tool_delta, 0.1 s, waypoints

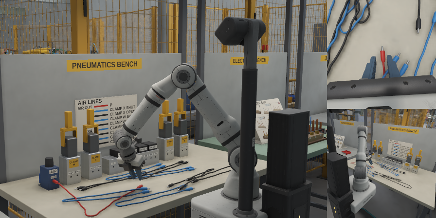R -117 573 1798, 24 86 44, 88 -1 -47, 24. Base. Camera 633, 0 15 99, 100 0 0

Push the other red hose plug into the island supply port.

R490500536501500499500 B499500500
